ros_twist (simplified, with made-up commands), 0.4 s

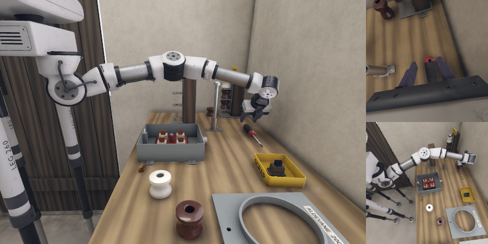R 924 202 62, 0 64 -77, 100 0 0, 50. Base. Camera 593 -600 330, 3 94 -33, 100 -3 1

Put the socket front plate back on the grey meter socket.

twist: {linear: {x: 0.001, y: -0.097, z: 0.043}, angular: {x: -0.17, y: 0.01, z: -0.45}}
gripper: {position: 0.050}
cmd_vel: {linear: {x: 0.000, y: 0.000}, angular: {z: 0.000}}
